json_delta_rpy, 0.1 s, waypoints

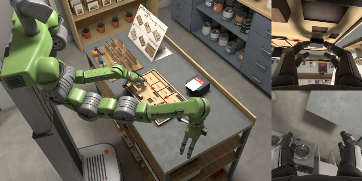R 623 -466 298, 0 0 -100, 76 64 0, 126, tips 18 -74 147, 18 74 147, -18 74 147, -18 -74 147. L 524 230 66, 63 25 -73, -40 92 -3, 34, tips 18 25 147, 18 -25 147, -18 -30 146, -18 30 146. Base. Camera 327 -1055 1353, 8 68 -73, 97 -21 -10

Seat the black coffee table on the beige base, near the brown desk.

{"right": {"position": {"x": 0.2, "y": 0.0, "z": 0.1}, "rotation": {"roll": -0.3, "pitch": -0.1, "yaw": 0.5}}, "left": {"position": {"x": -0.6, "y": 0.5, "z": -14.2}, "rotation": {"roll": -0.1, "pitch": -0.1, "yaw": 0.0}, "grip": 0.15, "thumb": {"thumb_x": 0.0, "thumb_y": -5.9, "thumb_z": -1.6}, "index": {"index_x": 0.0, "index_y": 8.9, "index_z": -2.2}, "middle": {"middle_x": 0.0, "middle_y": 0.2, "middle_z": 0.0}, "ring": {"ring_x": 0.0, "ring_y": -0.2, "ring_z": 0.0}}, "base": {"forward": 0.5, "left": 0.1, "turn_left": 0.0}}
